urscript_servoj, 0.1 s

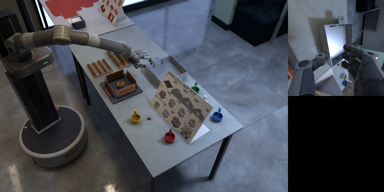R joints -23 64 41 76 -50 14 6, 571 668 979, 21 67 -72, 35 63 69, 40, tips 0 -33 176, 30 30 178, 0 30 178, -30 31 178. Torso joints 844. Base. Camera 1610 -412 2199, -48 49 -73, 71 70 0
servoj([-0.3973, 1.1240, 0.7215, 1.3223, -0.8806, 0.2497, 0.1055])
rq_move(188)
set_thumb([0.000, -0.033, 0.176])
set_index([0.030, 0.030, 0.178])
set_middle([0.000, 0.030, 0.178])
set_ring([-0.030, 0.031, 0.178])
set_torso([0.844])
set_base([0.000, 0.000, 0.0000])

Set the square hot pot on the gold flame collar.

servoj([-0.4211, 1.3032, 0.7852, 1.1065, -0.8281, 0.3229, -0.2362])
set_index([0.030, 0.031, 0.178])
